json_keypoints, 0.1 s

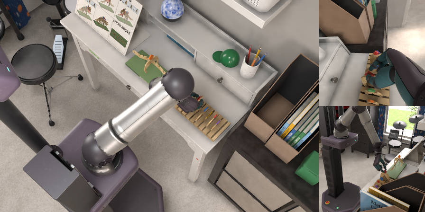R 548 -82 156, 71 -4 -71, -20 -97 -15, 4, tips 15 33 124, 16 61 125, 6 44 74, -10 40 66, -21 39 60. Base. Camera -90 -402 1509, 33 29 -90, 64 -77 -1
{"arm": {"points": [463.3, -78.1, 240.8, 550.4, -70.6, 157.6, 545.5, -94.0, 154.0], "thumb": [14.7, 32.8, 123.9], "index": [15.6, 60.6, 125.5], "middle": [6.5, 43.6, 74.4], "ring": [-10.0, 39.9, 66.3], "little": [-21.0, 39.4, 59.5]}, "base": [0.0, 0.0, 0.000]}

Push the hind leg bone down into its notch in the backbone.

{"arm": {"points": [465.0, -77.8, 238.5, 552.0, -70.1, 155.4, 547.1, -93.7, 151.7], "thumb": [14.5, 32.6, 123.9], "index": [15.4, 60.6, 125.5], "middle": [6.4, 43.7, 73.7], "ring": [-10.1, 39.8, 66.2], "little": [-20.7, 39.5, 59.7]}, "base": [0.2, 0.0, 0.000]}
